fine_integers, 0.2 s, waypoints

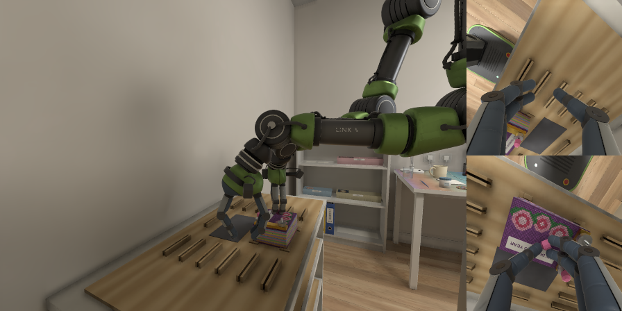R 447 73 101, 0 0 -100, -50 87 0, 6, tips 0 -11 146, 12 14 147, -12 9 146. L 447 316 131, -1 0 -100, 88 48 -1, 28, tips 0 23 146, 12 -22 147, -12 -22 147. Base. Camera 242 731 357, 48 -87 -11, -88 -48 -3
44697,7349,10104,8101,-30318,40,601,0,-1135,14558,1151,1410,14717,-1152,941,14623,44705,31630,13135,-16011,-26978,69,2774,0,2308,14551,1152,-2172,14660,-1151,-2179,14678,0,0,0

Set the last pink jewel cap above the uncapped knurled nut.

47512,4871,10524,6080,-30779,42,0,0,-847,14456,1152,1018,14596,-1151,902,14608,44726,31619,13127,-16009,-26975,73,2782,0,2316,14547,1151,-2175,14654,-1152,-2185,14673,2,-10,-2
